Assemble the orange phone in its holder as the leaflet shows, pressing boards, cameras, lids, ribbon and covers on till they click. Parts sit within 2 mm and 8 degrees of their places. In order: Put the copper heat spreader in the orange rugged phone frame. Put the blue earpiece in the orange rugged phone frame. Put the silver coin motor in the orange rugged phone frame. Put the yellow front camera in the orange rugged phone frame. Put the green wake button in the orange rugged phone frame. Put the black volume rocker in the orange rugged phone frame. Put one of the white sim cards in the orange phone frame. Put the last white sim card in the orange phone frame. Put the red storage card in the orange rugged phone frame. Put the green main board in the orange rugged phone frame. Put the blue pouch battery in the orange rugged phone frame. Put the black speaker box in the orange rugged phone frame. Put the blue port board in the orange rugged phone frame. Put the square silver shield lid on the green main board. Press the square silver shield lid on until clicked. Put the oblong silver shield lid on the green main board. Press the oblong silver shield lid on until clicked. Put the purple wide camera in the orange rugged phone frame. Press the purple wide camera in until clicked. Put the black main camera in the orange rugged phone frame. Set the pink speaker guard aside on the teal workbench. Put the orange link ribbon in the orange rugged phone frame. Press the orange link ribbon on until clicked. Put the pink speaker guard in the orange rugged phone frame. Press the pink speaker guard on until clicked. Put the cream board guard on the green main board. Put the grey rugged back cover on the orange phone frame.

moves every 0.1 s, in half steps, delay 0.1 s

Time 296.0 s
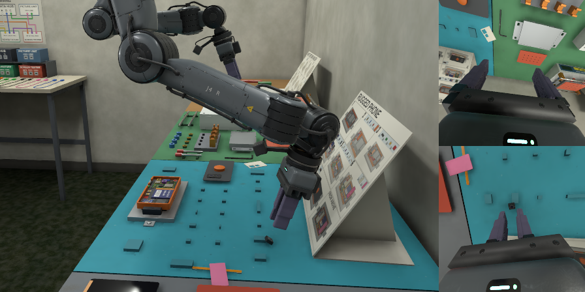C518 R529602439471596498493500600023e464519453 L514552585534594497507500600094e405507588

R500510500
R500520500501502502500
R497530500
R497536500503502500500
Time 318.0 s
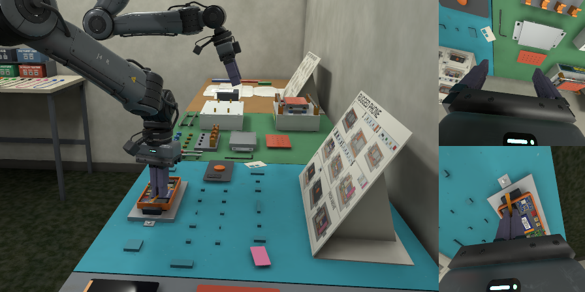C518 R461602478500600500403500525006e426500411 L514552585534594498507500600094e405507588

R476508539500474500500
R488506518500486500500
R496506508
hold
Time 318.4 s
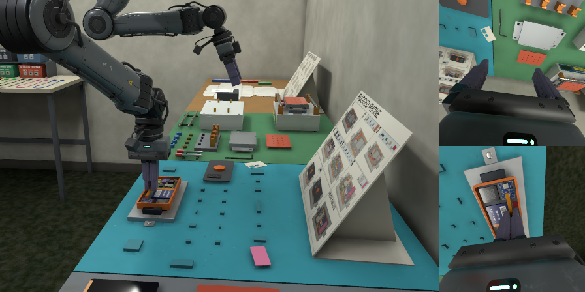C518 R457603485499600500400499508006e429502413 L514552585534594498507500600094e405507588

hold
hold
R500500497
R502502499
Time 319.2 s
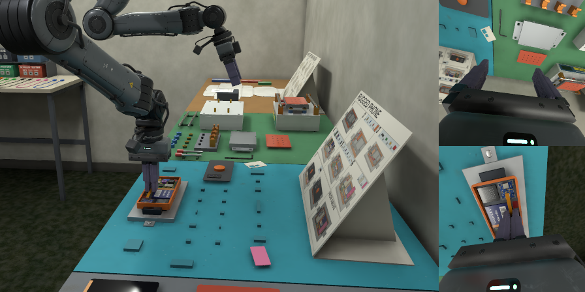C518 R457605485499600500400499508006e429502413 L514552585534594497507500600094e405507588

R500506500
R500506500
hold
R500502500
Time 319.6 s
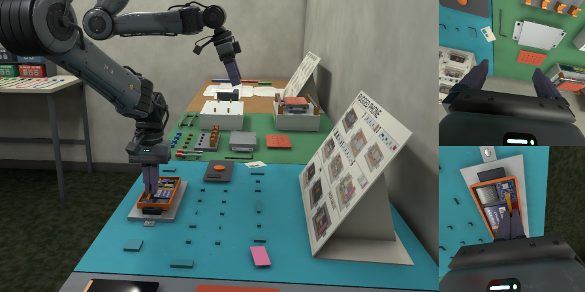C518 R457606485499600500400499508006e429503414 L514552585534594497507500600094e405507588

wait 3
R502500499500500500510
R500500500500500500506
R499500498
hold
hold
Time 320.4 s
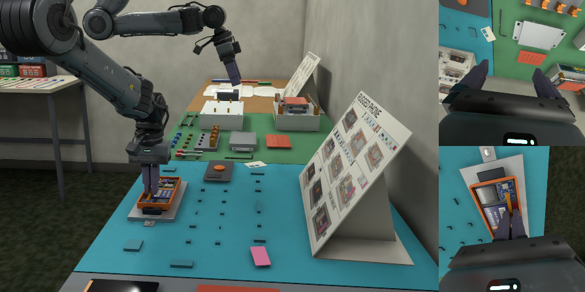C518 R457606485499600500400499508016e429503414 L514552585534594497507500600094e405507588

hold
hold
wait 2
R500498500
R501494502
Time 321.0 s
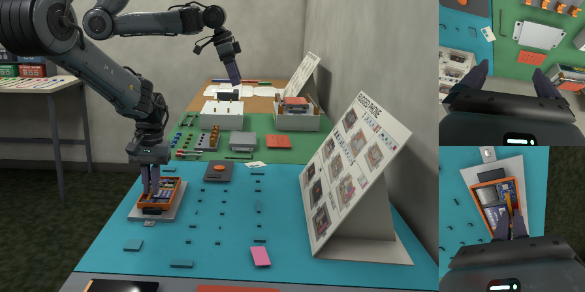C518 R457606485499600500400499508012e429503414 L514552585534594497507500600094e405507588

R503494500
R507496500
R512498499
R513500501
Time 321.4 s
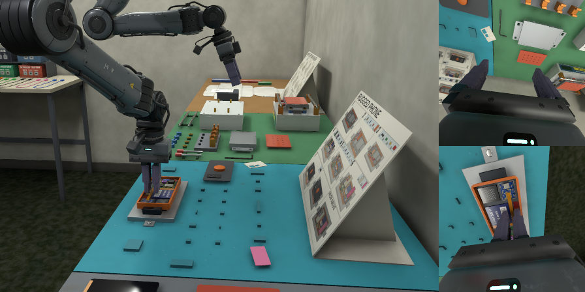C518 R458605485499600500400499508012e429503414 L514552585534594497507500600094e405507588

R510502500
R503504500
R500508500
R500510500
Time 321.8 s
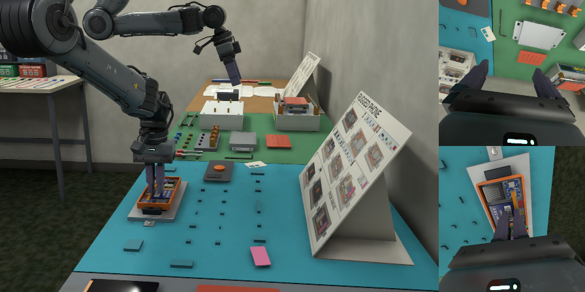C518 R459605485499600500400499508012e429503415 L514552585534594497507500600094e405507588

R500510500
R500512500
R500514500
hold
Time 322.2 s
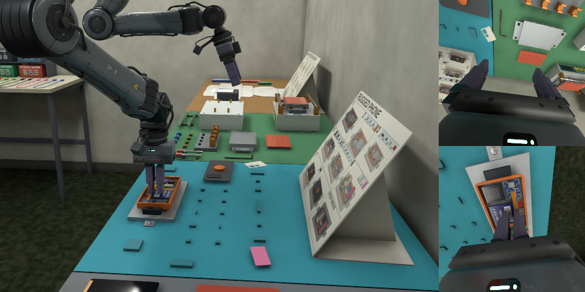C518 R459606485499600500400499508012e429503415 L514552585534594497507500600094e405507588

hold
R500510500
R500504500
R500500500
R502496499
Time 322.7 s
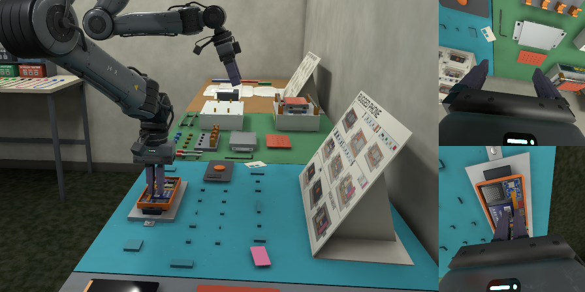C518 R459606485499600500400499508012e429504415 L514552585534594497507500600094e405507588

R502494499
hold
hold
hold
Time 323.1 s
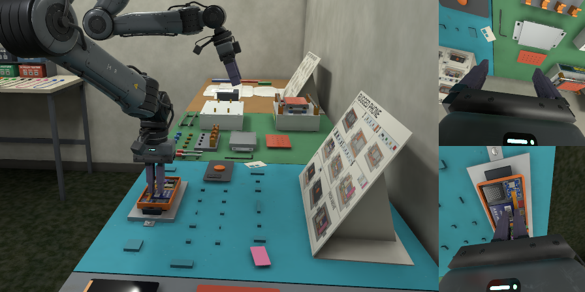C518 R460605485499600500400499508012e429503414 L514552585534594497507500600094e405507588

R500494500500500500525
R500488500
R502482496
R509482491
R521488478500498500500
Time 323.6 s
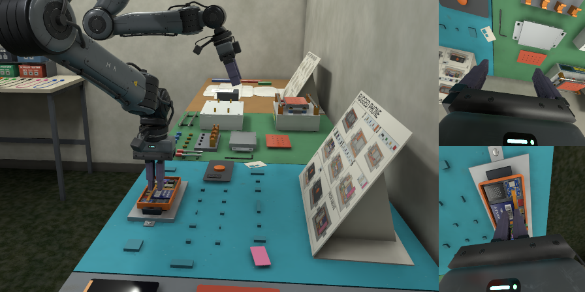C518 R460602484499600500400499508016e428502413 L514552585534594497507500600094e405507588

R538498460500496500500
R557502439500496500500
R573504423500494500500e520490483
R584504411500492500500
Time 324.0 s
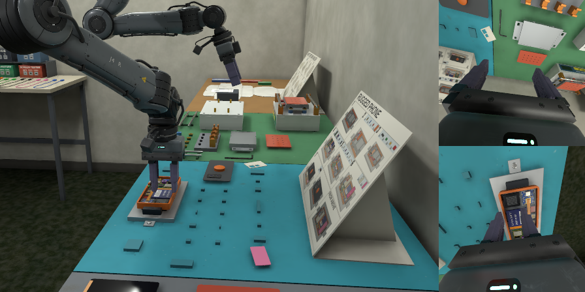C518 R470601474500600500400500505037e429500411 L514552585534594497507500600094e405507588

R592502405500492500500
R591502403500492500500
R592504405500494500500
R592504405500494500500
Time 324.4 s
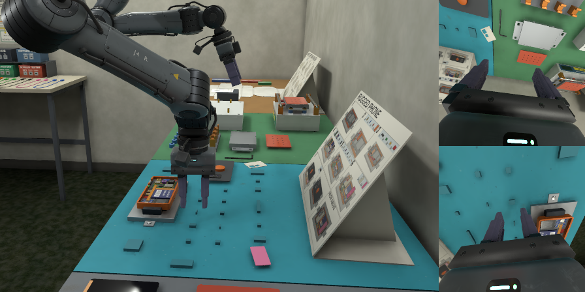C518 R488602456500600500400500499037e436498408 L514552585534594497507500600094e405506588

R590502406500492500500
R587502408500492500500
R580502416500494500500
R566502433500494500500
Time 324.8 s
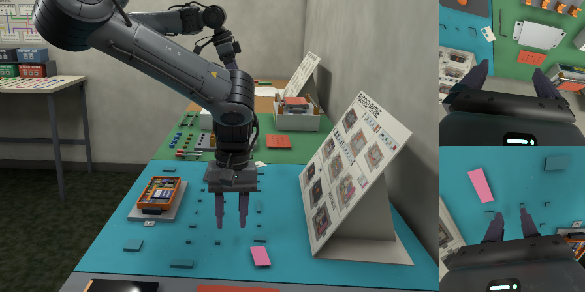C518 R510603434500600501400500494037e451497406 L514552585534594497507500600094e405506588

R548502451
R526502471
R512500486
hold
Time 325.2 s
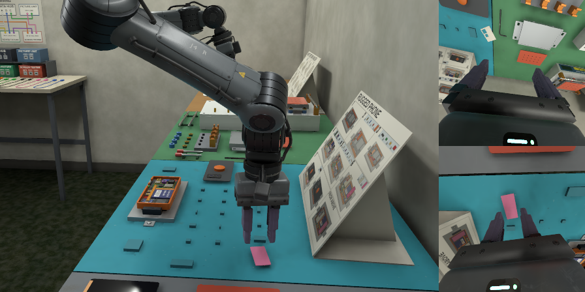C518 R519603424499600501400499491037e456497406 L514552585534594497507500600094e405506588

hold
hold
hold
R500508500
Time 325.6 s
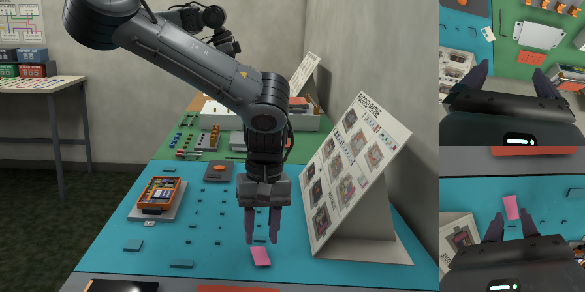C518 R519603424500600500400500491037e456497406 L514552585534594497507500600094e405506588

R500518500
R501528502500498500500
R500532500
R500526500
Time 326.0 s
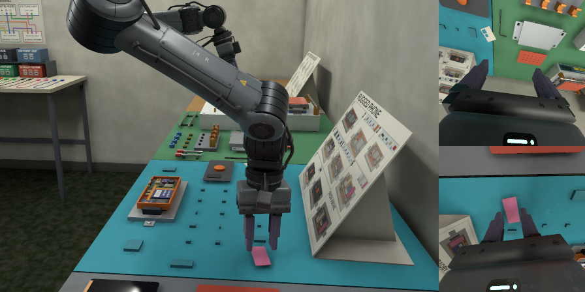C518 R519609424499600500400500491037e457499409 L514552585534594497507500600094e405506588

R500520500
R500514500
R500508500
hold
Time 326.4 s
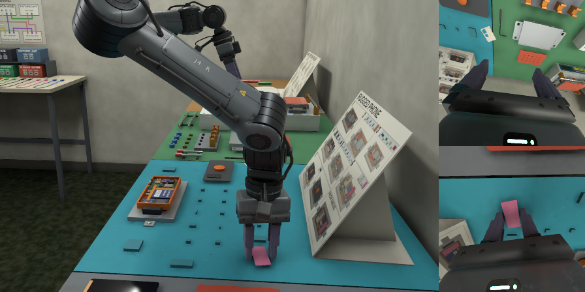C518 R519612424500600500400500491037e458500410 L514552585534594497507500600094e405506588

hold
R498500501500500500497
hold
hold
hold
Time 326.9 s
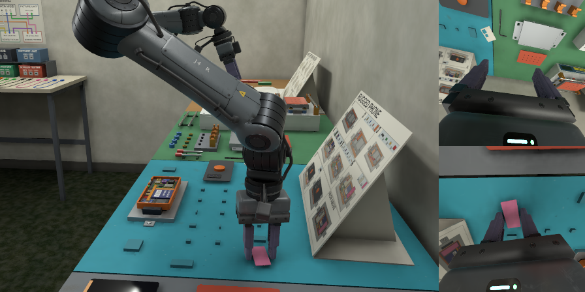C518 R519612424500600500400500491034e458500410 L514552585534594497507500600094e405506588

R500500500500500500497
hold
R500500500500500500497
hold
R500500500500500500497
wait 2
R500494500
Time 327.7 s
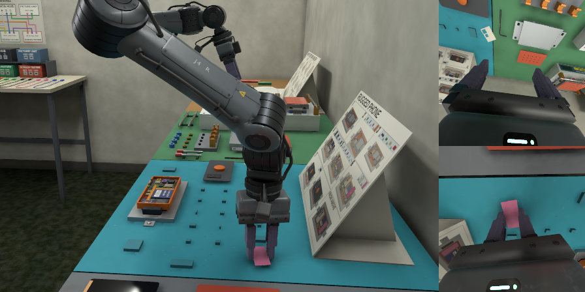C518 R519612424500600500400500491029e458500410 L514552585534594497507500600094e405506588

R500488500
R502476499
R499468498
R496466501500502500500
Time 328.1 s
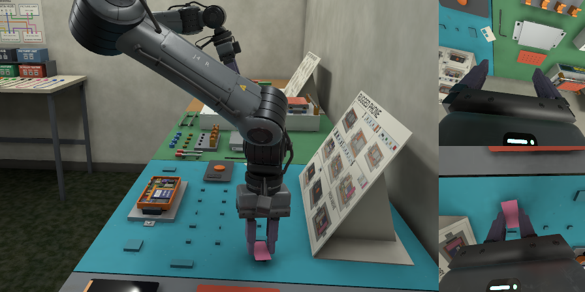C518 R519607424500600500400500491029e457498408 L514552585534594497507500600094e405506588

R493468507500508500500
R480478520498520501500
R460490534498534501500
R436498555497552500500
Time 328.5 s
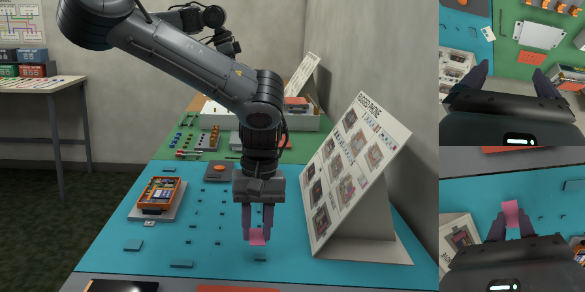C518 R514602428499600499400499506029e452497406 L514552585534594497507500600094e405506588

R420500570497568500500
R408500578497578500500
R405500580496582498500e410518532
R403500581495584496500
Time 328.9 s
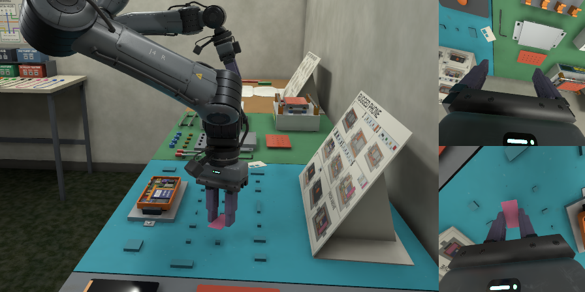C518 R495602444500600497419501559029e434501410 L514552585534594497507500600094e405507588

R402500583495584496500
R405500580495582496500
R408500581497582495500
R415500573497574495500
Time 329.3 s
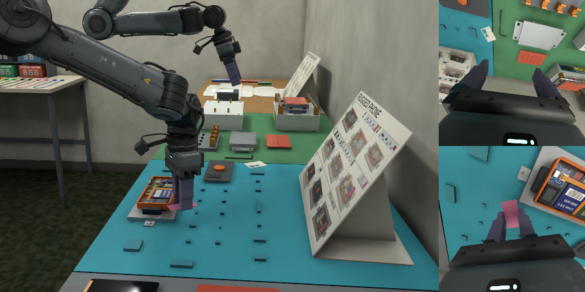C518 R474602462499600494470506595029e415501418 L514552585534594497507500600094e405507588

R428500561497562495500
R450504543497544495500
R469508525498528497500
R485508510499514498500
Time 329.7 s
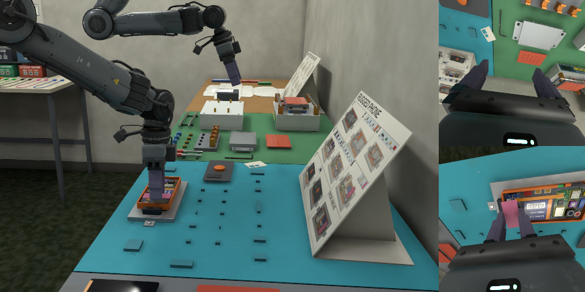C518 R462602472499600492504508600029e411499419 L514552585534594497507500600094e405507588

R496506505
hold
hold
hold
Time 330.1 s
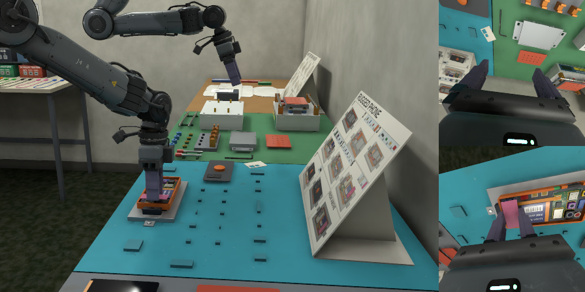C518 R461603473499600491508509599029e411500419 L514552585534594497507500600094e405507588

hold
R500502500
R500504500
R500506500
R500506500
R500506500
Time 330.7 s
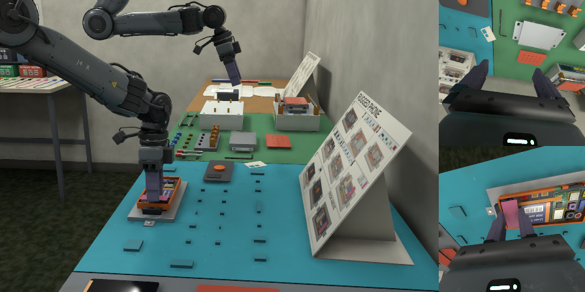C518 R461604473500600491508509599029e411500420 L514552585534594497507500600094e405507588

hold
R500502500
hold
hold
